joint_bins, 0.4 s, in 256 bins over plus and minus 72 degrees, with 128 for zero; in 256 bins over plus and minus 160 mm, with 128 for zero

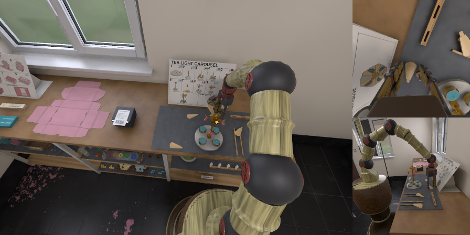R joints 8 29 30 77 0 43 64, 669 -82 37, 0 0 -100, -95 -31 0, 49. Torso joints 185. Base. Camera 51 192 865, 57 1 -82, 2 -100 0

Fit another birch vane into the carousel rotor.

128 129 129 128 128 126 128 18 128 128 128 128
